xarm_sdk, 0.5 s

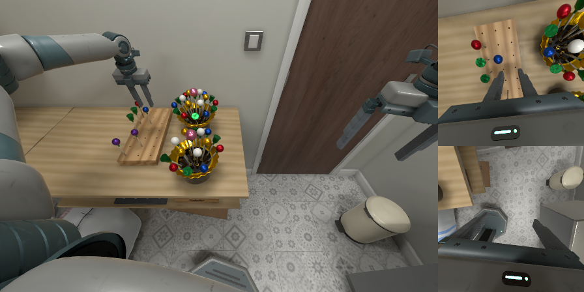R 504 -280 326, 0 0 -100, 0 -100 0, 128. L 670 544 204, 12 1 -99, 26 -96 2, 40. Base. Camera 131 23 644, 64 19 -75, 28 -96 0
right.set_servo_cartesian([504.0, -280.2, 326.0, -179.9, -0.2, 0.0])
right.set_gripper_position(850)
left.set_servo_cartesian([670.2, 544.4, 203.8, 178.7, -6.7, 15.5])
left.set_gripper_position(266)
base.move(0.0, 0.0, 0.0)

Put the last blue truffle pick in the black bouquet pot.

right.set_servo_cartesian([504.0, -279.9, 326.1, -179.8, -0.2, 0.0])
left.set_servo_cartesian([702.0, 594.4, 179.0, 180.2, -6.1, 14.8])
base.move(0.0, -0.1, 0.0)
